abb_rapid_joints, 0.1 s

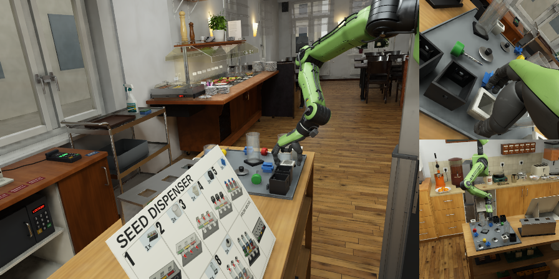R joints -57 56 123 -80 119, 140 -449 61, -13 -3 -99, 23 -97 0, 63, tips 15 8 124, 24 86 125, 7 86 125, -10 40 66. Torso joints 894. Base. Camera 1145 11 519, -73 -61 -30, -62 78 -8
MoveAbsJ [-56.7,56.3,123.1,-80.4,118.8], vmax, fine, tool0;
g_MoveTo 63.3;
Set_thumb [15.2,7.6,124.3];
Set_index [23.7,86.1,125.2];
Set_middle [6.6,85.7,125.2];
Set_ring [-9.8,40.3,66.1];
Set_torso [893.9];
Set_base [0.0,0.0,0.0];

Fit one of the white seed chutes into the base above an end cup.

MoveAbsJ [-56.2,55.6,122.6,-80.2,117.9], vmax, fine, tool0;
g_MoveTo 63.2;
Set_thumb [15.3,6.9,124.3];
Set_index [23.7,86.5,125.1];
Set_ring [-9.8,40.3,66.2];
